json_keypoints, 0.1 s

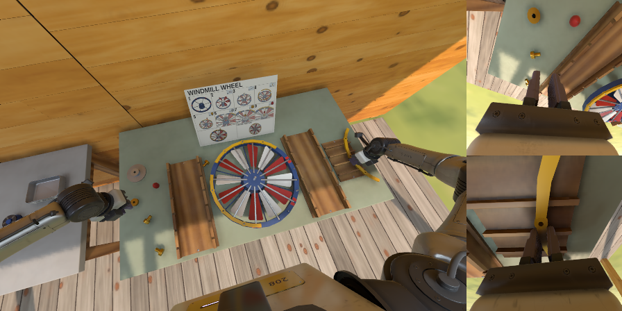R 320 -685 25, 0 0 -100, 15 -99 0, 13. L 352 353 195, 0 -1 -100, 39 -92 1, 18. Base. Head -15 69. Camera 214 -14 801, 35 -9 -93, -26 -97 0
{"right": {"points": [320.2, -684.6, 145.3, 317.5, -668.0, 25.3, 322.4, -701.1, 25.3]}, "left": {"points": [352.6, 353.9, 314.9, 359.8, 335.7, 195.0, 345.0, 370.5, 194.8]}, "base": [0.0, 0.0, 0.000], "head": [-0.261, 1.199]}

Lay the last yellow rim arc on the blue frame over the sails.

{"right": {"points": [319.9, -684.3, 147.3, 318.4, -674.5, 27.3, 321.4, -694.4, 27.3]}, "left": {"points": [352.6, 353.9, 314.9, 359.9, 335.7, 195.0, 345.0, 370.6, 194.8]}}
